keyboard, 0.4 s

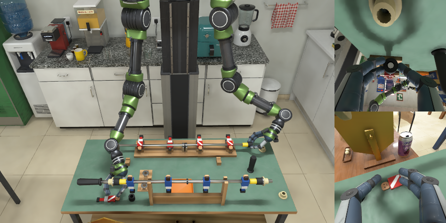R -307 1122 764, -23 58 -78, -96 0 28, 38, tips 0 -28 145, 12 27 146, -12 27 146. L 453 1108 1065, -72 70 5, -7 0 -100, 25, tips 0 23 145, 12 -19 146, -12 -19 146. Base. Camera 2022, -2 62 78, 100 3 0

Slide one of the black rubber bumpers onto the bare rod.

L> a3 x15
